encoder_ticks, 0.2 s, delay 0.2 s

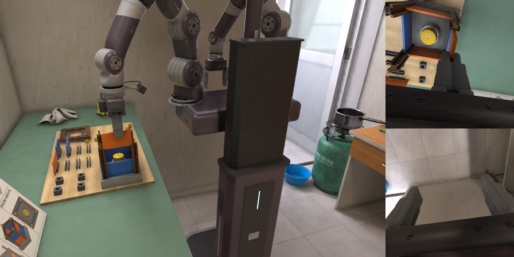R joints -24 6 23 115 0 37 24, 343 -62 213, 0 0 -100, 0 100 0, 94. L joints 114 2 26 119 0 33 -23, -58 453 202, 0 0 -100, -100 -1 0, 4. Torso joints 769. Base. Camera -858 496 563, 86 -31 -41, -34 -94 1
1776,2113,2305,3358,2048,2465,2320,94,3346,2074,2346,3397,2047,2423,1783,4,769,0,0,2048

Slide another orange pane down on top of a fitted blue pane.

1776,2112,2305,3358,2048,2465,2321,94,3346,2105,2378,3394,2047,2363,1782,0,769,0,0,2048
